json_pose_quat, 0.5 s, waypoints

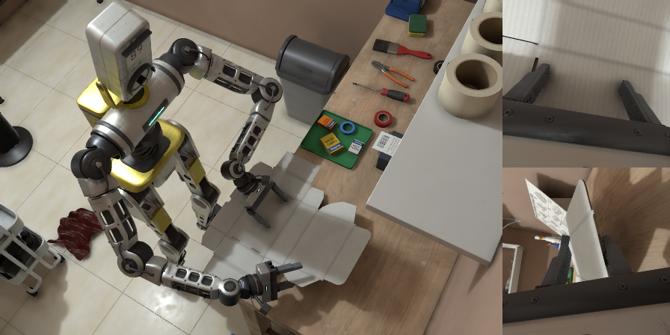R 648 -133 83, 64 74 -21, 25 -45 -86, 46. L 475 33 19, 71 -2 -70, -4 -100 -1, 99. Base. Camera 901 -566 1560, -33 39 -86, 85 52 -9
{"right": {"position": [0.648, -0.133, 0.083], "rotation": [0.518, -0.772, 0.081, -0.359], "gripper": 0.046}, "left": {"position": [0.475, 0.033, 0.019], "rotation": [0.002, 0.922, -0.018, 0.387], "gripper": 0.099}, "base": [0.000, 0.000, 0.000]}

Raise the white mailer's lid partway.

{"right": {"position": [0.616, -0.125, 0.118], "rotation": [0.526, -0.703, -0.150, -0.455], "gripper": 0.012}, "left": {"position": [0.472, 0.034, 0.013], "rotation": [-0.001, 0.925, -0.023, 0.380], "gripper": 0.100}}
